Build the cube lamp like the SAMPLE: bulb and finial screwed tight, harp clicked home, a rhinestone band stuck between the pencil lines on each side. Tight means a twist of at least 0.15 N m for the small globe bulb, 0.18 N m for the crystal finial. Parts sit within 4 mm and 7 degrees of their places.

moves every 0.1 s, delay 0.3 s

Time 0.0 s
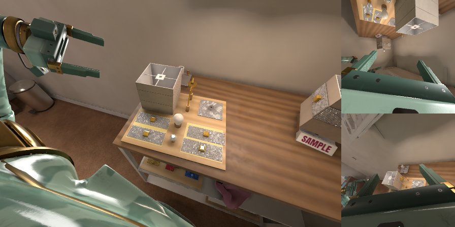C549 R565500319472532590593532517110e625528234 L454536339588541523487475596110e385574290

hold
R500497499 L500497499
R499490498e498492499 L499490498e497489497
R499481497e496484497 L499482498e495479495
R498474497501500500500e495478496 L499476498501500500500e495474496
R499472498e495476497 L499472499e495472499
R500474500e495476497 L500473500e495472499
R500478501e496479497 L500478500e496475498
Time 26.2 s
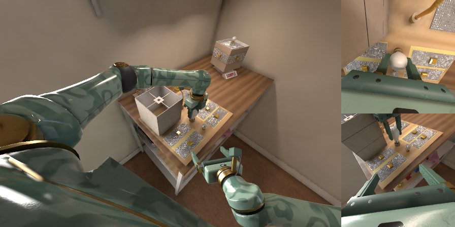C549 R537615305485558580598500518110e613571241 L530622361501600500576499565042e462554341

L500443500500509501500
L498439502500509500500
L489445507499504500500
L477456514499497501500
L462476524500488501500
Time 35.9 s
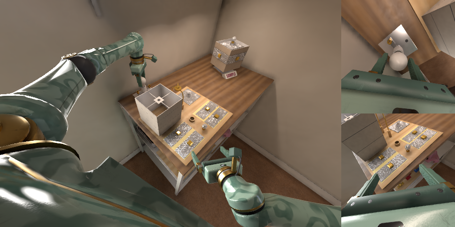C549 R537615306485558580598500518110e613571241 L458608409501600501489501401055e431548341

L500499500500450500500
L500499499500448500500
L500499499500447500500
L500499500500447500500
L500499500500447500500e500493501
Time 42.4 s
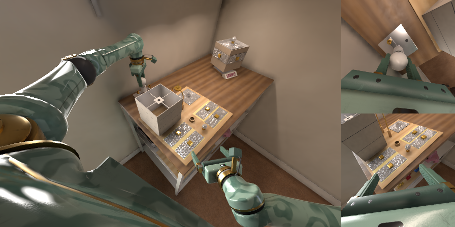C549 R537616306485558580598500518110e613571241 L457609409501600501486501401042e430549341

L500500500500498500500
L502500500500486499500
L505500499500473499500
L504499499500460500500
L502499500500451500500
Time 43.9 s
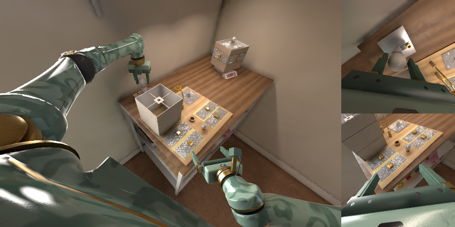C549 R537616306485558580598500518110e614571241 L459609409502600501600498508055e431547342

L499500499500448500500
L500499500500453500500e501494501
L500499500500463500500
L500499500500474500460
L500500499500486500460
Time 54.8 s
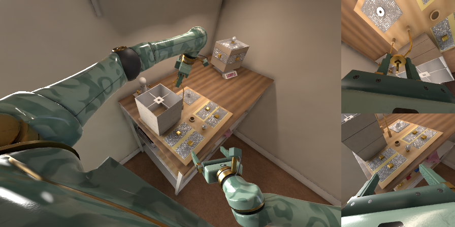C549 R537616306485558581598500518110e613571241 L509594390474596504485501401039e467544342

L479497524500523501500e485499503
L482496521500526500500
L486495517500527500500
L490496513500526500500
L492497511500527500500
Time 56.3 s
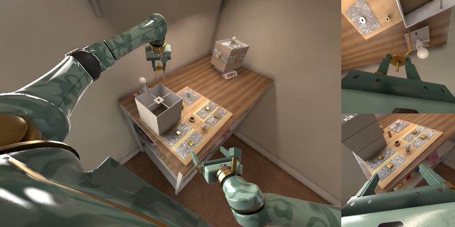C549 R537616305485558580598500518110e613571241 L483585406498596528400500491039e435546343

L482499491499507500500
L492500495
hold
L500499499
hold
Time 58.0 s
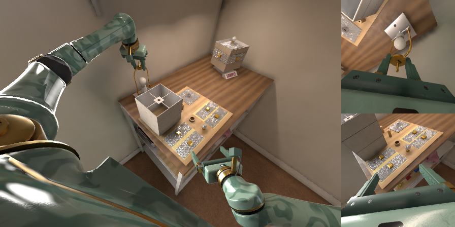C549 R537616306485558580598500518110e614571241 L459585409505596528401500517039e415546336

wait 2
L499501499
L500503500
L500503500
L500503499
L500503499
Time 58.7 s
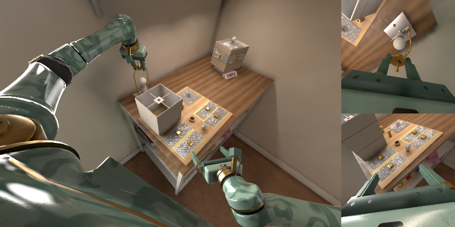C549 R537616306485558580598500518110e613571241 L458586409505596528401500517039e415547336

L500503499
L499503499
L500499500
hold
hold
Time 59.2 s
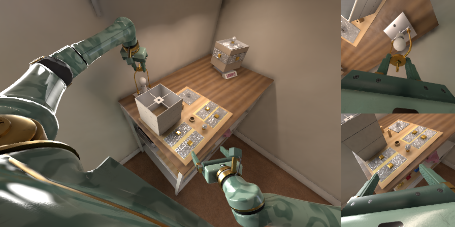C549 R537616306485558581598500518110e613571241 L458588409505596529402500518039e415548336

hold
hold
hold
L499497499
L499496499
L499496499
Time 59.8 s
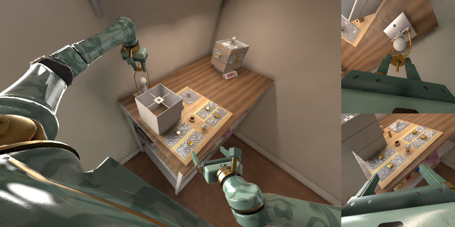C549 R537616306485558580598500518110e614571241 L459588410505596528401500517039e415547336

L499498498
hold
L499499499
hold
hold
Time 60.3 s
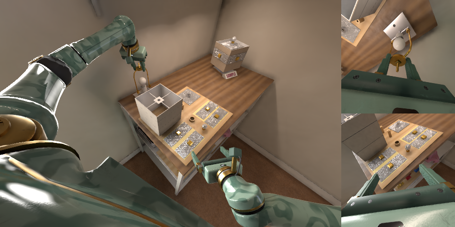C549 R537616306485558580598500518110e613571241 L458587409505596528401500517039e414547336

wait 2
L500500499
L500501499
L500503500
L500504500
L499504499
L499503499
L499503500
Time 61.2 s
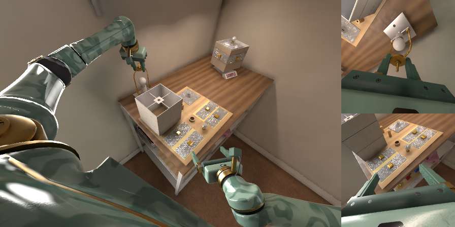C549 R537616306485558580598500518110e613571241 L458587409505596529401500517039e414547336

L499503500
L500502499
L500502499
hold
L499501500
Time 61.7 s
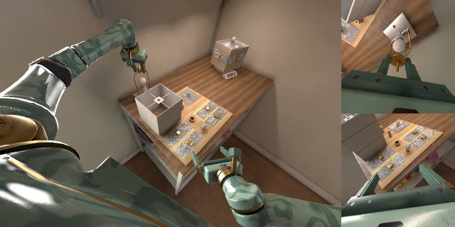C549 R537616306485558580598500518110e613571241 L458590409506596528402501517039e414548335

L499501500
L499502500
hold
L500501500
L500499500
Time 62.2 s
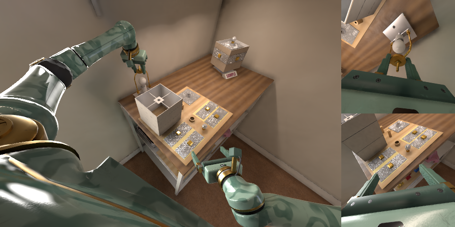C549 R537616306485558580598500518110e613571241 L458591409505596528402500517039e414549335

hold
hold
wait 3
L499499499501500500525
hold
L500500500
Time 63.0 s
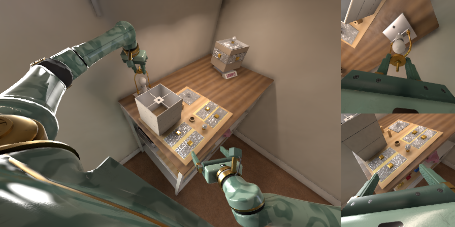C549 R537616306485558580598500518110e613571241 L458591409505596528401500517039e414549335

hold
hold
hold
L500499499
hold
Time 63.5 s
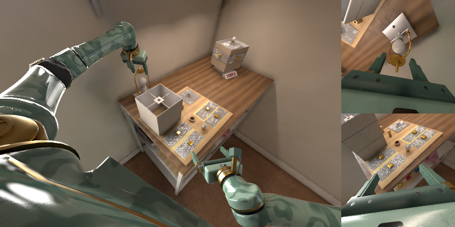C549 R537616306485558580598500518110e614571241 L458591409505596529401500517064e414549335

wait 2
L499489496
L499477493
L504470489499501501500
L512471485498502501500
L528477479497505501500
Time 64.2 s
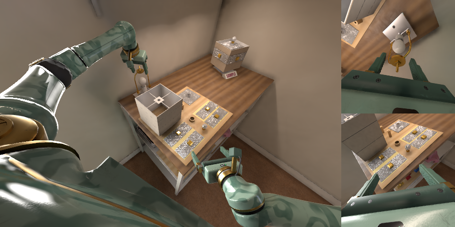C549 R537616305485558580598500518110e613571241 L458590408505596529401500517064e413548335

L541486475495507502503
L550495472494509503500
L553502471494510503500
L554507470494510502500
L553509470494509502505
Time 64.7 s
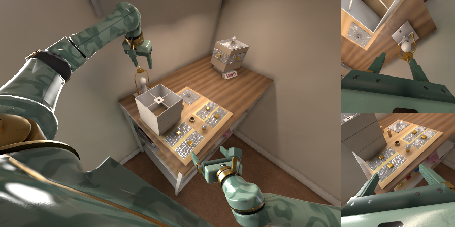C549 R537616306486558581598500518110e614571241 L469577399505597524403499524067e417544337

L553510470494509502500
L554510470493510502500
L552510471493510503500
L550509472494509502500
L543508475496508501500
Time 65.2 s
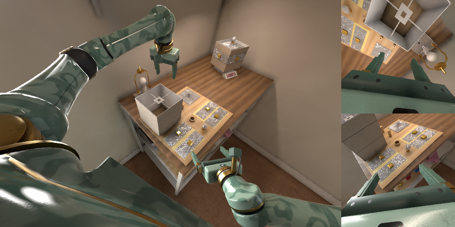C549 R537616306486558580598500518110e614571241 L498581384504599513409498541072e435544343

L535507479496506501500
L525504485497504501500
L517502490498503501500
L508501495499502500500
hold
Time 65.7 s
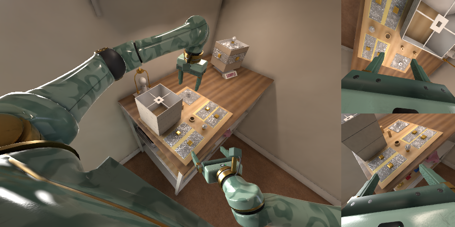C549 R537616306486558580598500517110e613571241 L522586371500600502416499554072e456545344

hold
hold
hold
B500498503
B502493512
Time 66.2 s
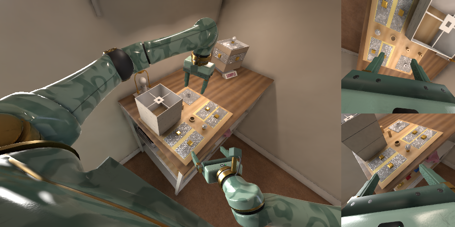C549 R537616306485558580598500518110e614571241 L527586368500600500418500557072e461545343

B504486525
B506479539
B508472551
B510466560
B512462567
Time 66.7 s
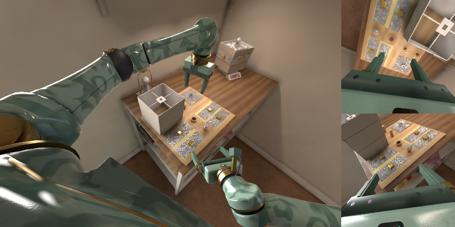C549 R538616306486558580598500518110e613571239 L527586368500600500418500557072e462545344

B513460573
B513459576
B513458577
B513459574
B512462568
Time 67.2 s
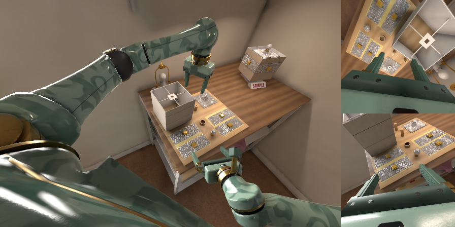C549 R537616306485558581598500518110e611571238 L527586368500600500418500557072e462545345

B510467560
B508472550
B507478540
B504485527
B502493513
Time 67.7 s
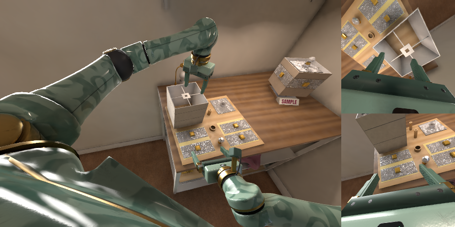C549 R537616306485558580598500518110e612571239 L527586368500600500418500557072e461545344

hold
hold
hold
hold
L499508500
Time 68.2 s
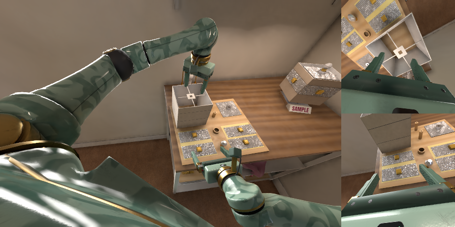C549 R537616306485558580598500518110e614571241 L527586368500600500418500557072e461545343

L497517502500500499500
L496522502
L497522502
L498520501
L499516500
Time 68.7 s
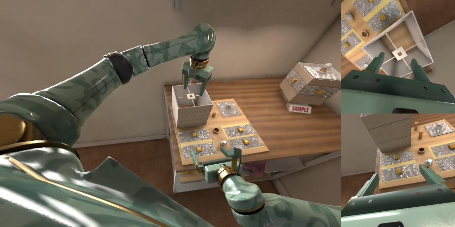C549 R537616306485558580598500518110e613571241 L526591369501600500418501557072e460548343

L499514500
L500511499
L500506499
hold
hold
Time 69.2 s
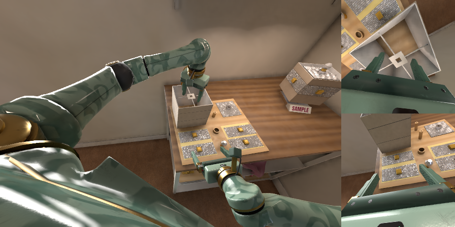C549 R537616306485558580598500518110e613571241 L525601369501600500418501557072e459554342

L499499500500500500460
L499499500500500500460
L500500500500500500460
L500500499500500500490
L500500499500500500490
L500500499500500500490
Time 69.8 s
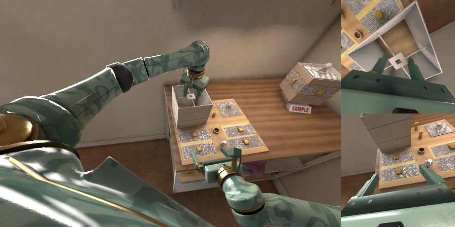C549 R537616306485558580598500518110e613571241 L525602369501600500418501557050e459555341

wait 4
L500491500500501500500
L500483501500504500500
L498484503500510500500
L497491504500515500500
L497496505500521500500
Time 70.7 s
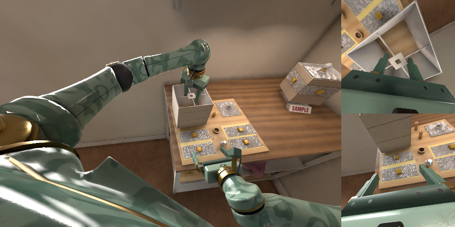C549 R537616305485558580598500518110e613571241 L525600369501600500419501558050e459554341

L497497506500526500500
L496498507500528500500
L496497507500528500500
L496498506500528501500
L496497506500528501500
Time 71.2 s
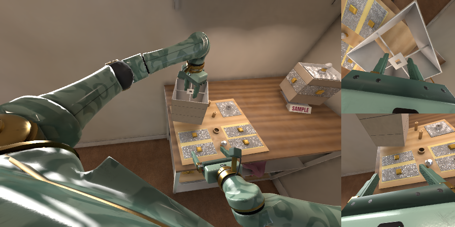C549 R537616306485558580598500518110e613571241 L524596372501600500445501584050e459553342

L496497506500525500500
L496498505500520500500
L497499504500515501500
L499499502500510501500
L500498501
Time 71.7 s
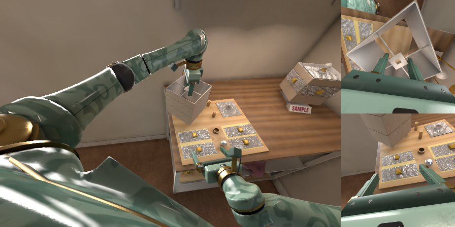C549 R537616306485558580598500518110e613571241 L522595376500600500492500600050e460555341

hold
hold
hold
R498506503500500500483
R497512507500500500463
R496515508
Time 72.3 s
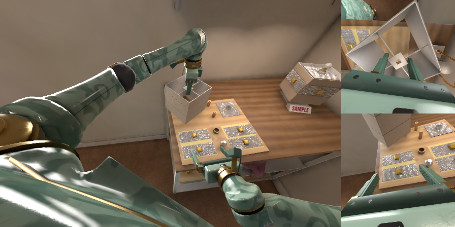C549 R537616306485558580598500518110e613571241 L521595377499600500504500600050e461555341

R496516508500500500484
R496516508
R496516509500501500491 L499499499500501499500
R496515509
R497514509 L500499499500500500500
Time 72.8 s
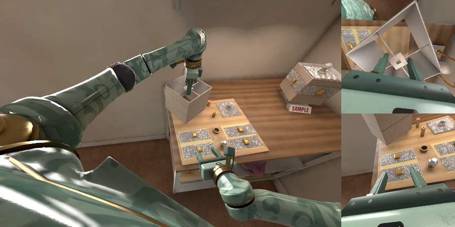C549 R536622309486558580598500517057e611574243 L521595377499600500504500600050e461555341

R497513508
R498512507 L500499500
R498510507
R499508506500500500497
R499505503 L500499499
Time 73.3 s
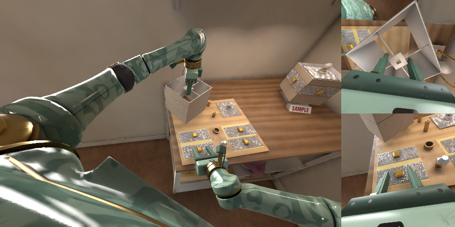C549 R534630314486558581599500516048e606577245 L521595376499600500504500600050e461555341

hold
hold
R500499499500500500460
R500499500500500500460
R499499500500500501479
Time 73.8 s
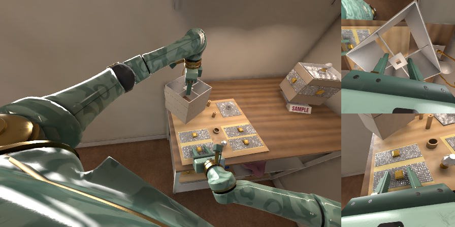C549 R534634317486558581599500516045e604579246 L521595377499600500504500600050e461555341

hold
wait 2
R500488500
R500477502499502503500
R502477505496508507500
R503482508494513512500
